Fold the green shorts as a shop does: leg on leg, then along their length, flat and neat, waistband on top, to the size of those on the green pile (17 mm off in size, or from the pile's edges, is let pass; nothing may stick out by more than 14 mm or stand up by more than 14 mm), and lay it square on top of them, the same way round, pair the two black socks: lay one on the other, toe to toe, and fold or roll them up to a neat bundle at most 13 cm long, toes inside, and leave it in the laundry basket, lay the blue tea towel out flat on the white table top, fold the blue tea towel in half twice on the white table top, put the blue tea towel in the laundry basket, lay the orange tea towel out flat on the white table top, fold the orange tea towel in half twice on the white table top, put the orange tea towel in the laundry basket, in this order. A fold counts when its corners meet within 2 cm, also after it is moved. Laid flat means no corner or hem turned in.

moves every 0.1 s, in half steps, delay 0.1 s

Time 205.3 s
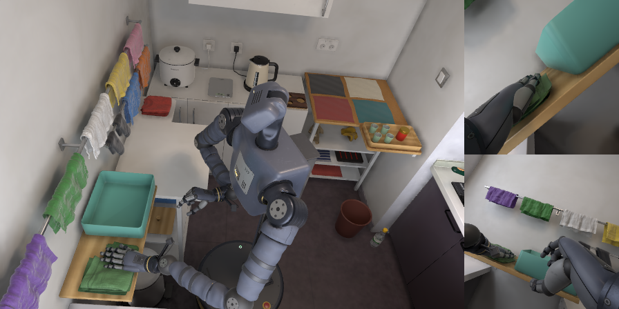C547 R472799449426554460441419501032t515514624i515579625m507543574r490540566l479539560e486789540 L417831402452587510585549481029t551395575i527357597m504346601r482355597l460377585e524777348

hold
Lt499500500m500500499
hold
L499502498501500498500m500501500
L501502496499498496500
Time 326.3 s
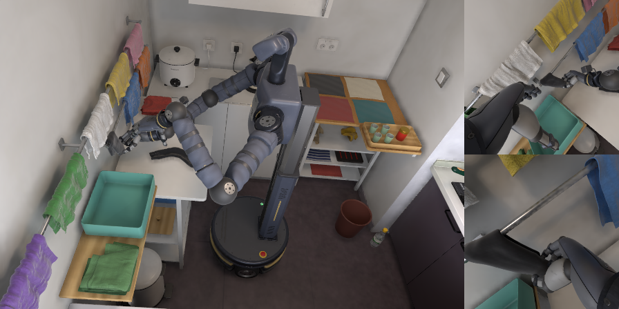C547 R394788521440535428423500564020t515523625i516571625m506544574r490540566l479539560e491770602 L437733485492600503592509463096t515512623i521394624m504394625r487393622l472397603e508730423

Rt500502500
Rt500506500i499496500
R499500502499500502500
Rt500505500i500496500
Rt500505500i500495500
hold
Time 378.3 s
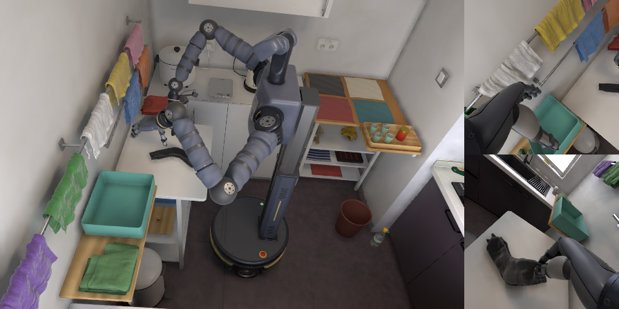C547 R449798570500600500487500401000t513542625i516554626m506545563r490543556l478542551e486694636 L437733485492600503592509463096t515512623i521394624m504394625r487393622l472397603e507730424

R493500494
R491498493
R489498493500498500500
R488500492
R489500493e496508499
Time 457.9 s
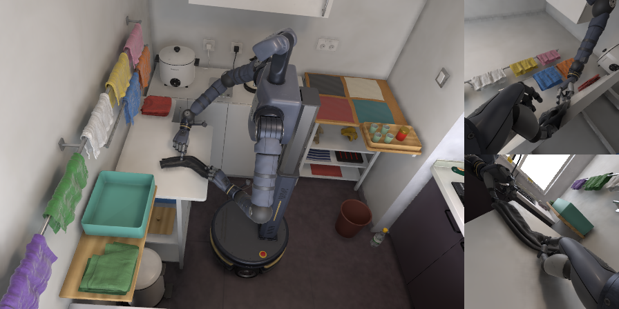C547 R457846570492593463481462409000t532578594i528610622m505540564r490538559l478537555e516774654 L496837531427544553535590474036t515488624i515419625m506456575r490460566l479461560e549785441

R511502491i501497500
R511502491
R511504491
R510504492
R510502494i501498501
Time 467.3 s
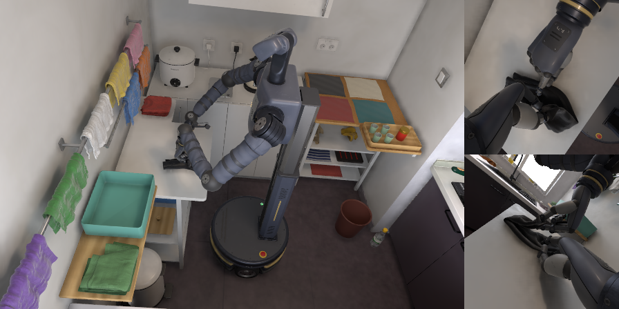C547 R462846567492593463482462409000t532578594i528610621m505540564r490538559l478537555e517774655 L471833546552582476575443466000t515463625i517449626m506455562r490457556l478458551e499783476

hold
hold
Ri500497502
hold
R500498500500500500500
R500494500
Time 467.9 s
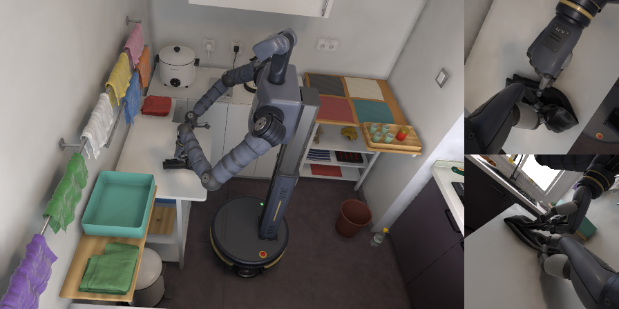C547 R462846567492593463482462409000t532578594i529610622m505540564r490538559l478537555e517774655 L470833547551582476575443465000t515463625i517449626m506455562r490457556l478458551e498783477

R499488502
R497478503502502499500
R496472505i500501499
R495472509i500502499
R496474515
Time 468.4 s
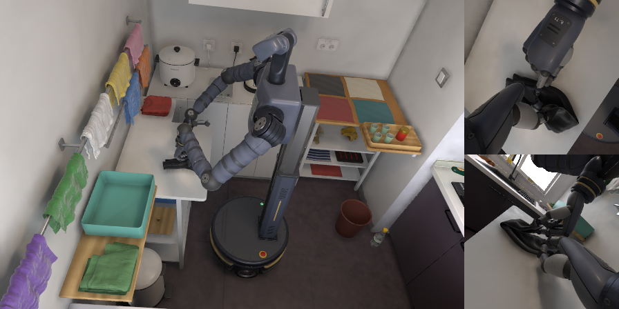C547 R461842568492593464481463409000t532578594i528608622m505540564r490538559l478537555e516771657 L470833547551582476574443465000t515463625i517449626m506455562r490457556l478458551e498783477

R493476519i500502499
R492480523
R490482528
R489484532
R486488536
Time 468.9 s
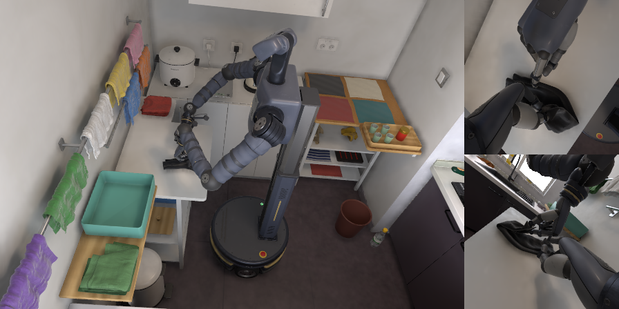C547 R459836574492593464481463409000t532578594i529610621m505540564r490538559l478537555e517767661 L470833547551582476574443465000t515463625i517449626m506455562r490457556l478458551e498783477

R486492536
R490494530
R493498525
R496500513
hold
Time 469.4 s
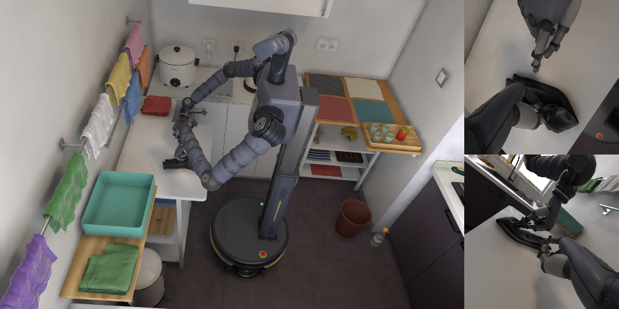C547 R456834582492593464480463409000t532578594i529610621m505540564r490538559l478537555e518765664 L470833547551582476574443465000t515463625i517449626m506455562r490457556l478458551e498783477

hold
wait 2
L498498499501500502500t503472487i505526487m500500501r500500501l500500501
L496496501504500507500t501489495i501507497m500501505r500501502l500500503
L491494502507498512500t500510499i498483501m500502510r500501505l501502506
L491494504508498515500t500517499i498477500m500500508r500502505l501502507
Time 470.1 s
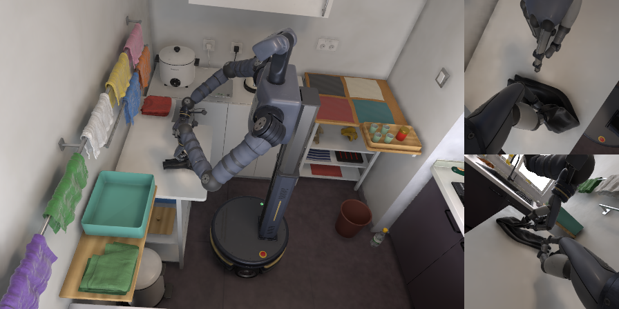C547 R456834582492593464481463409000t532578594i529610621m505540564r490538559l478537555e518765664 L470832547548584477576446464000t515463625i517448626m506456566r490458558l478458553e499783476

L493496502508500517500t500520500i498476500m500500503
L495496503509500519500t500512500i499488499m500500502r500500502l500501503
L495498503509500519500t500504500i500497499m500500502r500500502
L496500501509500519500m500500503r500500502
L498500501509500519500t500499500i500501500r500500502
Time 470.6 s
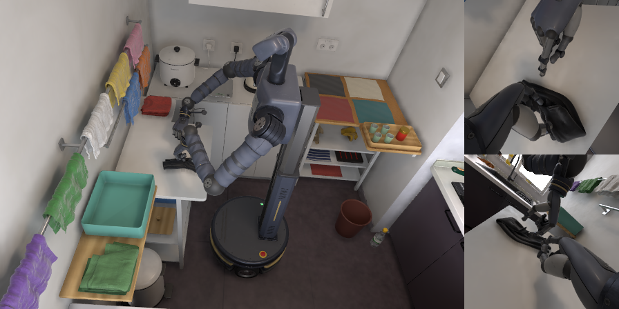C547 R456834582492593464481463409000t532578594i529610621m505540564r490538559l478537555e518765664 L467832548534593485584463461026t515482624i515425625m506456573r490459563l478461559e502784471

L498500501509500519500r500500502
L498500501509500519500
L500502500509500519500r500501501
L500502500507500519500
L500504500508500517500
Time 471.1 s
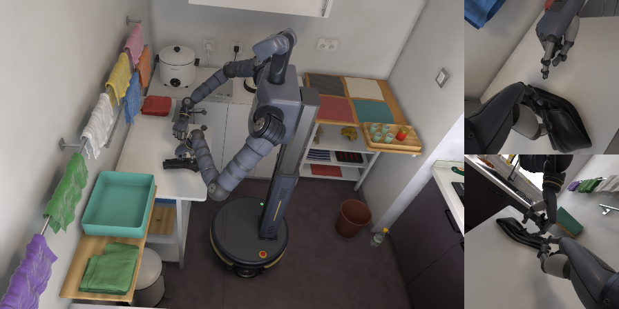C547 R456834582492593464481463409000t532578594i529610621m505540564r490538559l478537555e518765664 L466832548517598492589482459025t515481624i515425625m506456574r490460566l478461559e507785466

L501508498509500519500
L502510499509500519500
L502512501509500519500
L501512498508500517500
L502510499507500512500
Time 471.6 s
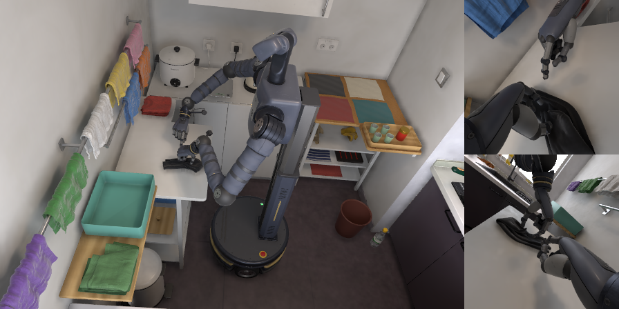C547 R456834582492593464481463409000t532578594i529610621m505540564r490538559l478537555e518765664 L465835549500600500591500458025t515481624i515425625m506456574r490460566l478461559e513787462

L502506501506500510500
hold
hold
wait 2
L500504500
L500508500499500498500
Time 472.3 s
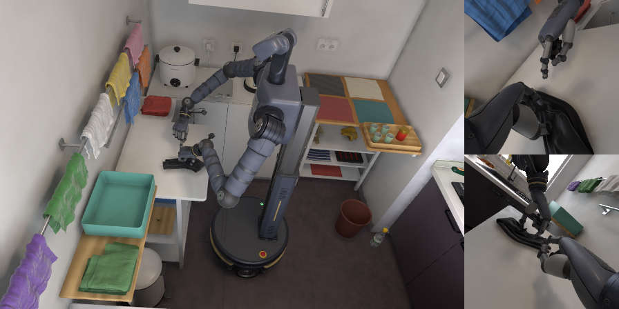C547 R456834582492593464481463409000t532578594i529610621m505540564r490538559l478537555e518765664 L465836549494600503590507458025t515481624i515425625m506456574r490460566l478461559e517789460

L500510500
L498508499499500498500
L500508500499500498500
L500508500499500498500
hold
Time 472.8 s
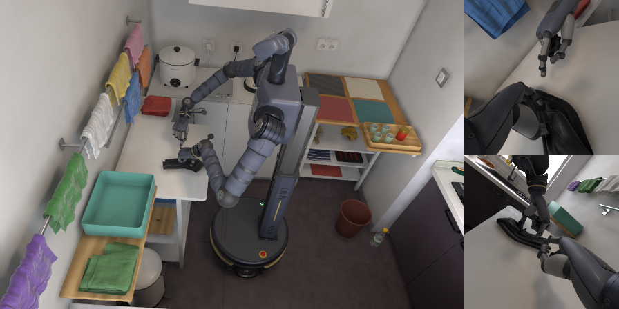C547 R456834582492593464481463409000t532578594i529610621m505540564r490538559l478537555e518765664 L465838549496600502591504458025t515481624i515425625m506456574r490460566l478461559e516789461

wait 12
Lt501500501
hold
hold
hold
hold
L502502499500498500500t500501500
L505502497
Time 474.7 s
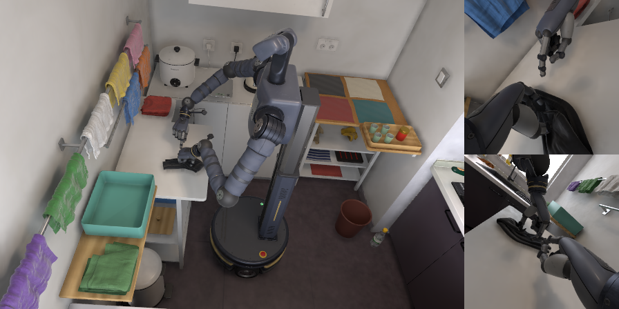C547 R456834582492593464481463409000t532578594i529610621m505540564r490538559l478537555e518765664 L465838549497600502591503458025t515480625i515425625m506456574r490460566l478461559e516789461

L509502496
L512502495499498502500
L514502494499496502500t500502500
L516504494500496500500
L517504492500496500500
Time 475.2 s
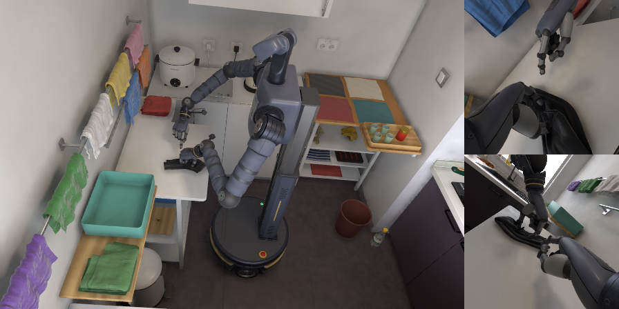C547 R456834582492593464481463409000t532578594i529610621m505540564r490538559l478537555e518765664 L468838548496600501592504460024t515480625i515425625m506456574r490460566l478461559e518789460

L519504493500496500500
L519504491500496500500t500503499
L522504489500494500500
L522504489t500504500
L521502491500496500500
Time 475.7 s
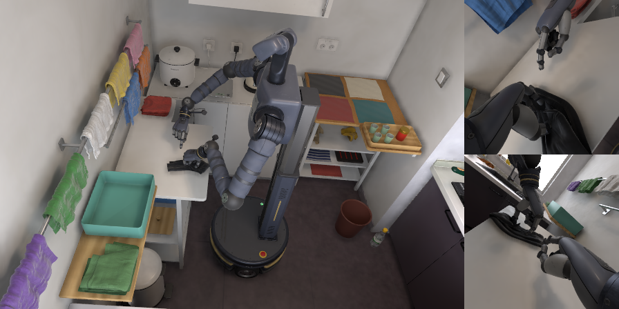C547 R456834582492593464481463409000t532578594i529610621m505540564r490538559l478537555e518765664 L472838546496600501593504464025t515480623i515425625m506456574r490460566l478461559e522790459

L521504491500494500500
L521504491500494500500
L521504491500496500500
L521504491500496500500
L519504491500496500500
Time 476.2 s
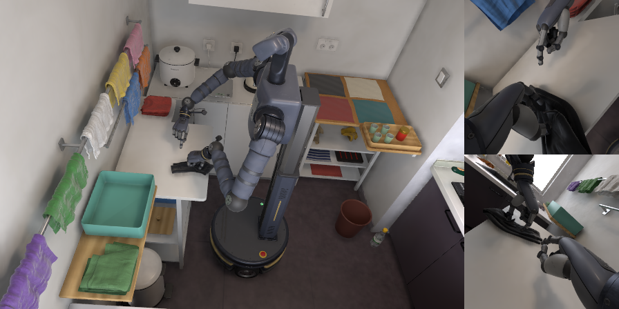C547 R456834582492593464481463409000t532578594i529610621m505540564r490538559l478537555e518765664 L477838544496600501595504468025t515481624i515425625m506456574r490460566l478461559e526791457

L517506492498496499500t500502501
L514504494498496499500
L514504494
L512504495500498500500t500504501
L509504496
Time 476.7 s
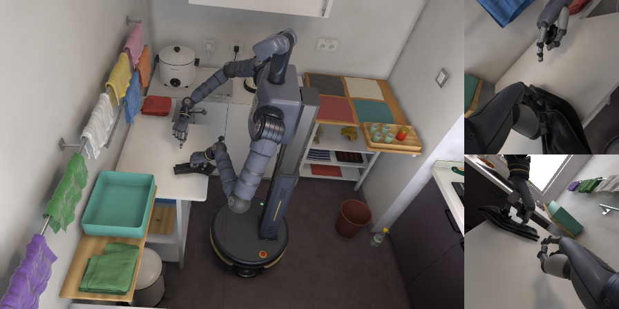C547 R456834582492593464481463409000t532578594i529610621m505540564r490538559l478537555e518765664 L481838542496600501595504470024t515480624i515425625m506456574r490460566l478461559e529792457

hold
hold
L502506499
hold
Lt501504500
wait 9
Lt500503501
hold
hold
L502500499
hold
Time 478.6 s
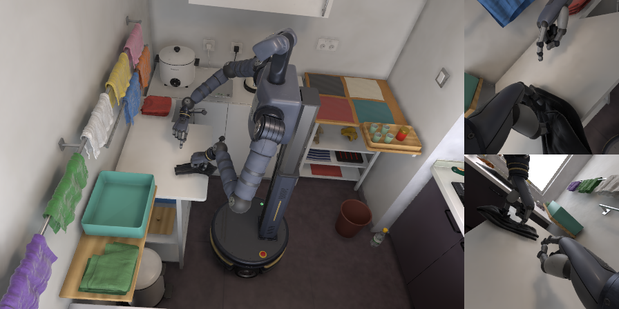C547 R456834582492593464481463409000t532578594i529610621m505540564r490538559l478537555e518765664 L482838542497600501596503471025t515481625i515425625m506456574r490460566l478461559e529792456

L502496499501500502500
L504492499t500502500
L504488499503500503500
L502486499503502505500
L501486498t500498499
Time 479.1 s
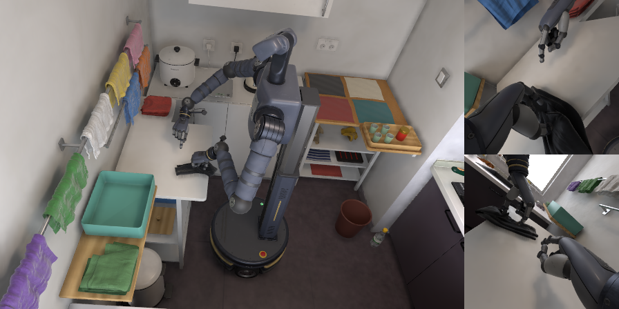C547 R456834582492593464481463409000t532578594i529610621m505540564r490538559l478537555e518765664 L482836542495600502595506471028t515483625i515425625m506456574r490460566l478461559e530792455

L502486499
L501486498501500502500
L500488500t500499500
L502490501501500502500
L502492501
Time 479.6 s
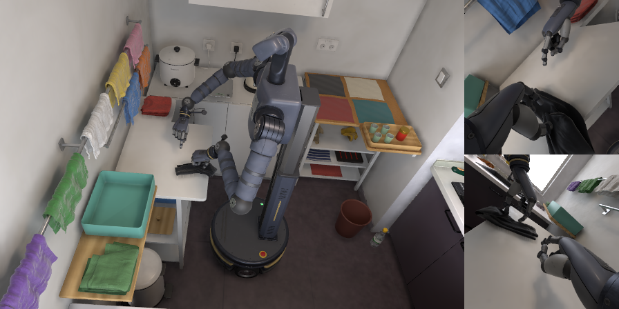C547 R456834582492593464481463409000t532578594i529610621m505540564r490538559l478537555e518765664 L482833542493600503595508470026t515481624i515425625m506456574r490460566l478461559e531791454

hold
hold
hold
L502496499499502502500t500509500i500491500
L504494499501502504500t500510500i500490500
L507492498502502507500
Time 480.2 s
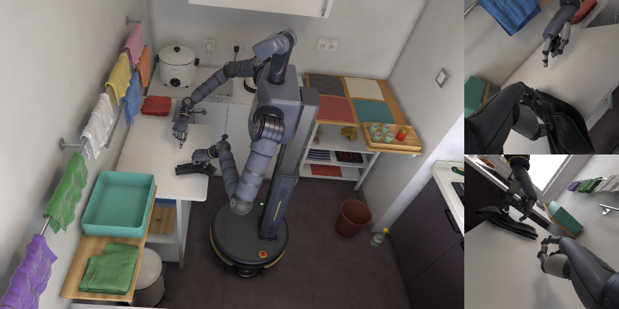C547 R456834582492593464481463409000t532578594i529610621m505540564r490538559l478537555e518765664 L483831541491600503595509469032t515485624i515421625m506456574r490460566l478461559e531791454

L509490496504502509500
L511488497503504511500
L511488497503504511500
L509488496503502511500
L509490496504502509500
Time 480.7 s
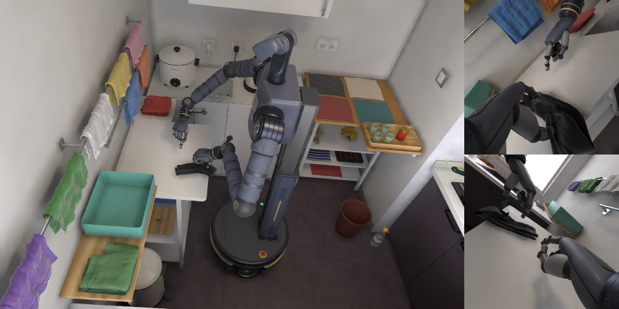C547 R456834582492593464481463409000t532578594i529610621m505540564r490538559l478537555e518765664 L485828541482598506593519467040t515491624i515416625m506456575r490460566l478461559e534790451

L507492498502502507500
L505494497500502506500
hold
L502500501
hold
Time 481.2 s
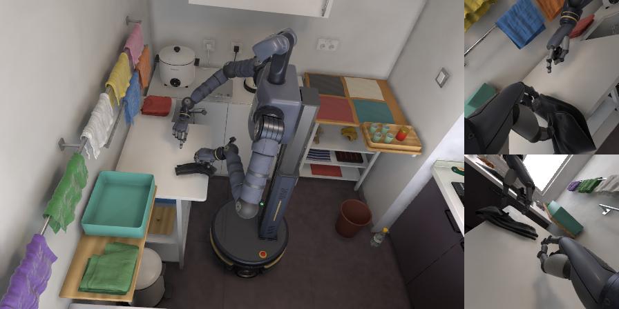C547 R456834582492593464481463409000t532578594i529610621m505540564r490538559l478537555e518765664 L486827540477597508591524466040t515491624i515416625m506456575r490460566l478461559e537789449

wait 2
R498500493500498500500 L507500498503500503500t500508500i500492500
R494500486500494500500 L516500496504500507500t500511500i500489500
R489500478500492500500 L526502495505502514500t500510500e525494484
R487500473500490500500 L533504493506502516500e533492480
R488500468500488500500 L537506494509502519500e541492480
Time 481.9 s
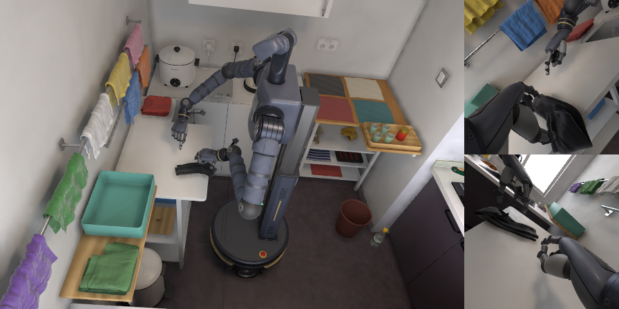C547 R455834579493593464484463409000t532578594i529610621m505540564r490538559l478537555e516766662 L489827540472595510589530466055t515500624i515406625m506456575r490460566l478461559e540789447

R488502468500488500500 L537508494509500519500e542492483
R490504470500488500500 L535510493509500521500
R489502472500488500500 L531508494509502521500
R489502472500488500500 L528512495507502519500
R491502473500488500500 L524512496507502519500
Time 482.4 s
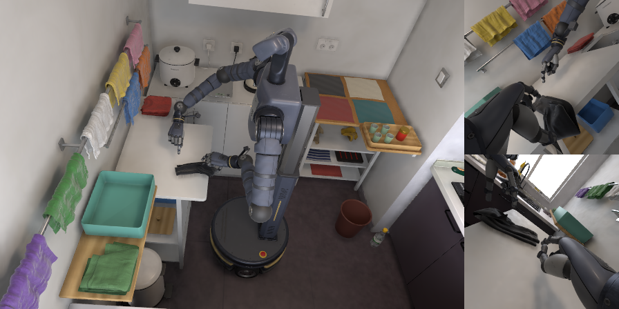C547 R452835571498593463494463407000t532578594i529610621m505540564r490538559l478537555e509768654 L498828539455588518582548468057t515502624i515405625m506456575r490460566l478461559e550787442

R493504473500488500500 L519512497509502521500
R494504476500488500500 L516514496509502521500
R496504476500490500500 L513516497509500521500
R498506477 L511518499510500524500
R498508477500498500500 L508524500510500524500
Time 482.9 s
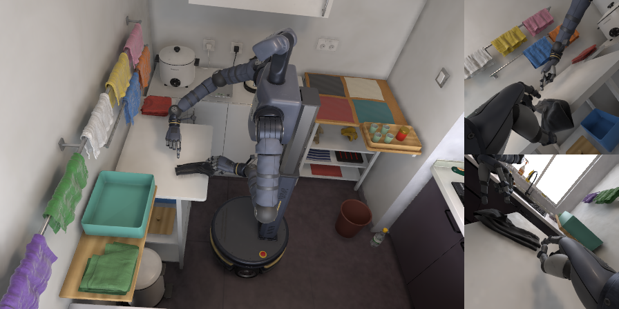C547 R450836564502593463504463407000t532578594i529610621m505540564r490538559l478537555e503769646 L502832538440576524571565472057t515502624i515405625m506456575r490460566l478461559e555786442

R500508477 L508530500510500524500
R500510477 L506534500510500524500
R500512479 L507534498510500525500
R500512484 L504528499510500525500
R499512487 L504520501510500524500
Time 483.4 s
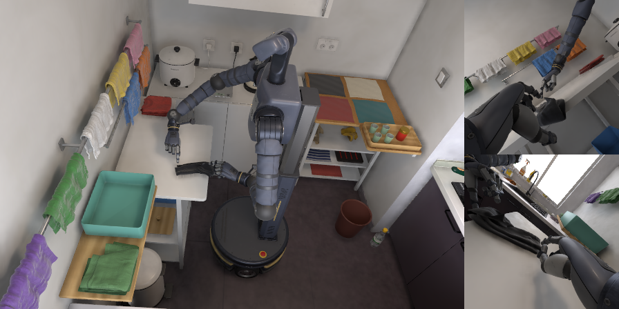C547 R450838558502593463505463407000t532578594i529610621m505540564r490538559l478537555e502771641 L504839538425558531554581478057t515502624i515405625m506456575r490460566l478461559e556791448

R500512494 L499512502506500514500
R501512498 L493504504502500507500
R501514498 L483500508
R501514498 L476500512
R500514500 L469500514500500500500
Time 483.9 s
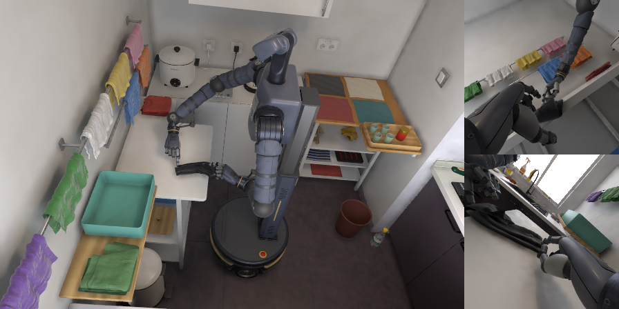C547 R450842556502593463505463407000t532578594i529610621m505540564r490538559l478537555e501773638 L502841539418547534544588483057t515502624i515405625m506456575r490460566l478461559e554794454

R500514500 L467500514
R500512500 L472500511
R500510500 L481500509
L490500506
hold
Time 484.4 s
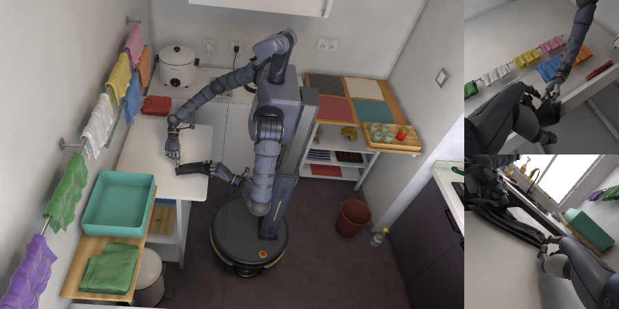C547 R450845556502593463505463407000t532578594i529610621m505540564r490538559l478537555e502774636 L495841542418547534544588483057t515502624i515405625m506456575r490460566l478461559e551795456

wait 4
R500502500
hold
hold
hold
R500502500
hold
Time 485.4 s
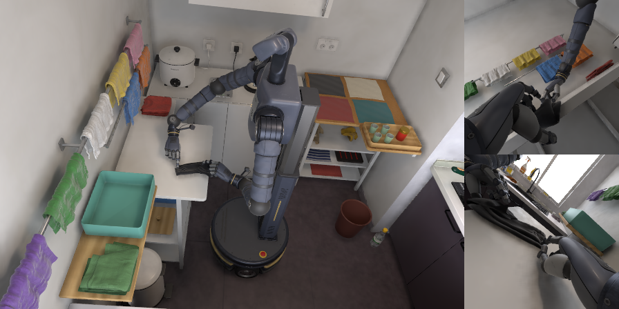C547 R450846556502593463505463407000t532578594i529610621m505540564r490538559l478537555e502774636 L495841543418547534544588483057t515502624i515405625m506456575r490460566l478461559e550795456

R500502500
hold
R500502500
hold
hold
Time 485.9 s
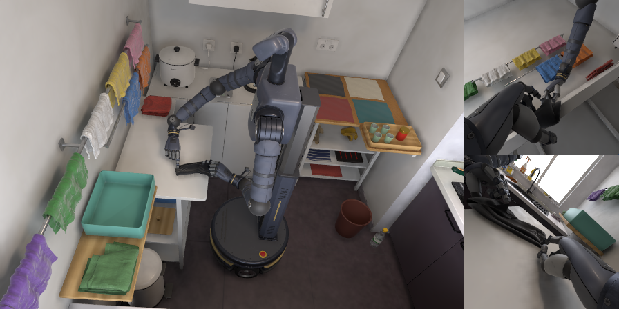C547 R450846556502593463505463407000t532578594i529610621m505540564r490538559l478537555e502775635 L495841543418547534544588483057t515502624i515405625m506456575r490460566l478461559e550795456

hold
Ri500499501 Lt500499500i500501500
Lt500495500i500505500
L501500498i500505500
L502498499t500495500i500505500
L502496499t500495500i500506500
L502496499t500495500i500506500
L502496499t500496500i500505500
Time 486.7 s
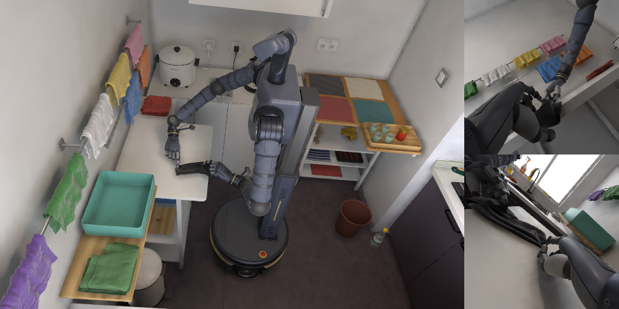C547 R450846556502593463505463407000t532578594i529610622m505540564r490538559l478537555e502775635 L495841542418547534544588483046t515495624i515413625m506456575r490460566l478461559e551795456

L502496499t500496500i500505500
L502496499t500496500i500505500
Ri500499500 L502496499t500496500i500505500
L502496499t500496500i500505500
L502494501t500496500i500505500
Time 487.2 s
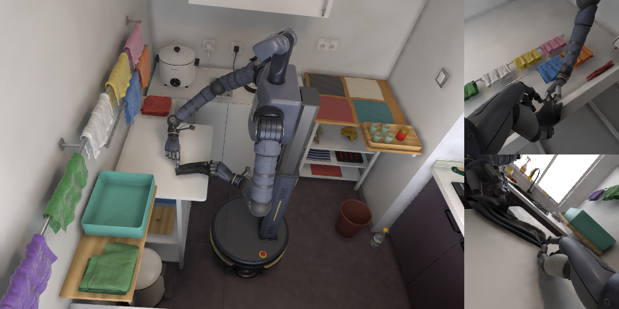C547 R450846556502593463505463407000t532578594i529610622m505540564r490538559l478537555e502775635 L496840542418547534544588483036t515489624i515421625m506456575r490460566l478461559e551795455

Ri501500500 L502494501t500496500i500505500
L502496499t500496500i500505500
Lt500496500i500505500
Ri500499500 Lt500496500i500505500
L502500499t500495500i500505500
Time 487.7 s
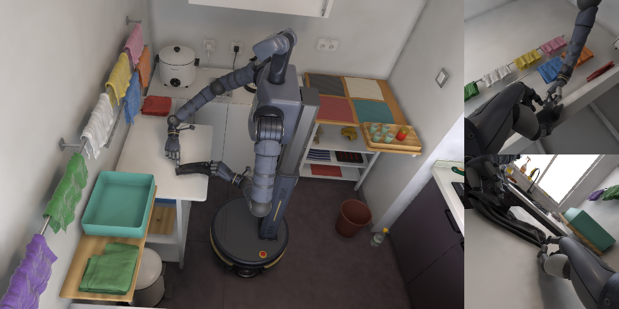C547 R450846556502593463505463407000t532578594i529610621m505540564r490538559l478537555e502775635 L496839542418547534544588483026t515483624i515428625m506456575r490460566l478461559e551794454

L502502499t500495500i500505500
L502504499t500495500i500505500
Ri499500500 L502504499t500495500i500505500
L504504499t500495500i500505500
L504504499t500495500i501505500
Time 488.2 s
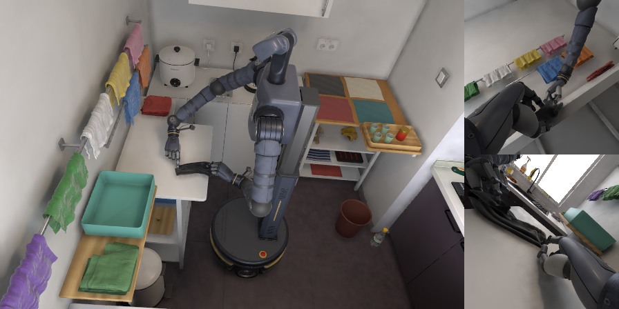C547 R450846556502593463505463407000t532578594i529610621m505540564r490538559l478537555e502775635 L497840541418547534544588483015t515476625i515436625m506456575r490460566l478461559e552794454

Lt500495500i501505500
L502504501t500495500i501505500
L502504499t500495500i500505500
L502504499t500495500i500505500
L502504499t500495500i501506500
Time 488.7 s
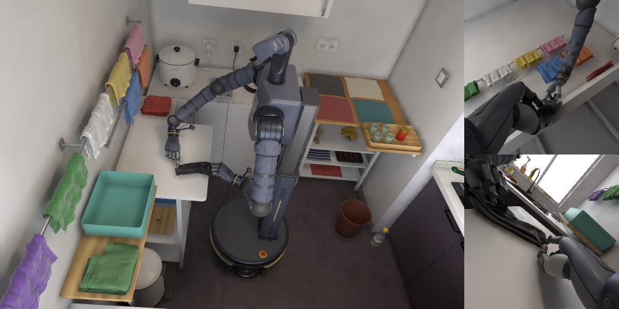C547 R450846556502593463505463407000t532578594i529610621m505540564r490538559l478537555e502775635 L498841541418547534543588483004t515469625i516443626m506456575r490460566l478461559e552794455

L504504499t500494500i501506500
Ri500499501 L504504499t500494499i501508498
Lt499493500i500505499
L502504501t500493499
Lt500492499
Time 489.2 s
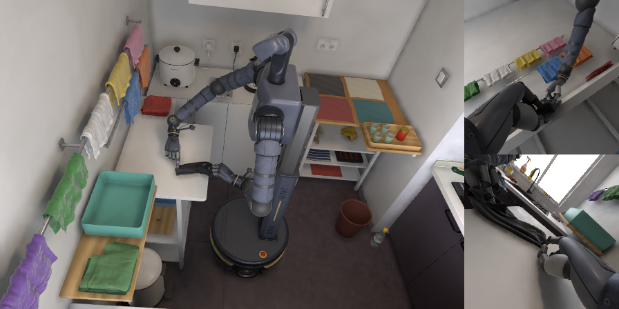C547 R450846556502593463505463407000t532578594i529610622m505540564r490538559l478537555e502775635 L498841541418547534543588483000t515464626i516443627m506456575r490460566l478461559e552795455

Lt501490498i502511497
Lt502480493i504522492m500500497r500500498l501499498
Lt503471487i506532486r500500497
Lt503468485i507535483m500500497r500500497l501500497
L501502498m500500497r500500497l500500498
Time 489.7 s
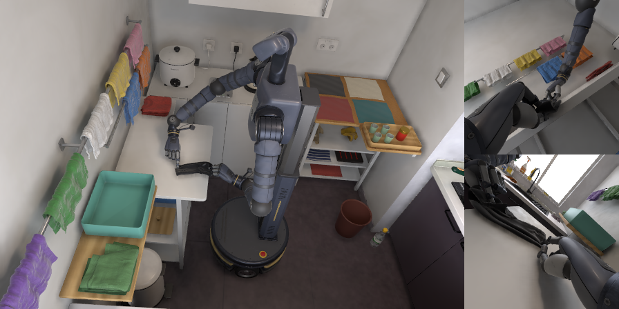C547 R450846556502593463505462407000t532578594i529610622m505540564r490538559l478537555e502775635 L498841541418546534543589483000t515461625i516443627m506456572r490460564l479460557e552795455

Lm500500497r500500497l500500498
Lm500500497r500500497l500499498
Ri500500499 Lm500500497r500500497l501499498
Lm500500497l500499498
Lm500500497r500499497l500499498
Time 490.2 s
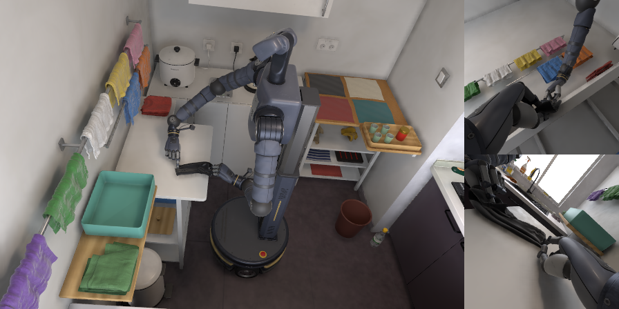C547 R450846556502593463505462407000t532578594i529610621m505540564r490538559l478537555e502775635 L498841541418546534543589483000t515461625i516443627m506456567r490460559l479460554e552795455

Lm500500497l500500498
L500498500499500498500m500500497l500499498
Ri500500501 L500494500499500496500m500499498r499499499
L499488498500500492500
L496482499501500490500r500498499
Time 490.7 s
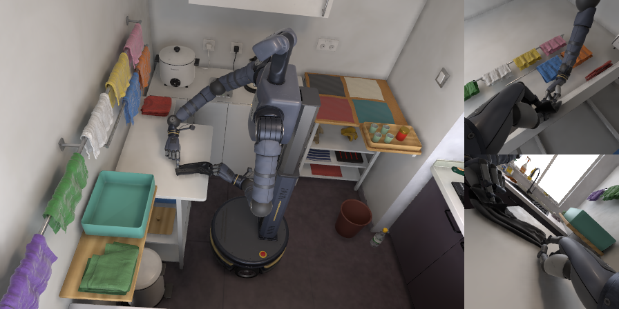C547 R450846556502593463505463407000t532578594i529611621m505540564r490538559l478537555e502775635 L498841541419548534545588483000t515461625i516444627m507455563r490459556l478458551e552794454

L494478498501498488500
Ri500499500 L494476498502498486500
L492476498503500482500
L490476499503500480500
L488478499503500480500
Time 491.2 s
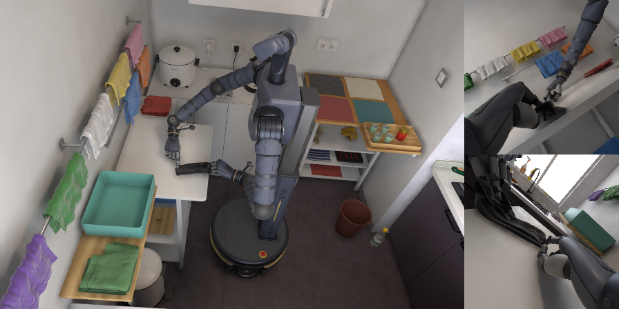C547 R450846556502593463505463407000t532578594i529610621m505540564r490538559l478537555e502775635 L497836541425557534556582484000t515461625i516444627m506455563r490457556l478458551e553791449

L488478499502500478500
L488478499503500476500e489486478
L486478498504500476500
L484480498505500474500
L486480498503500474500
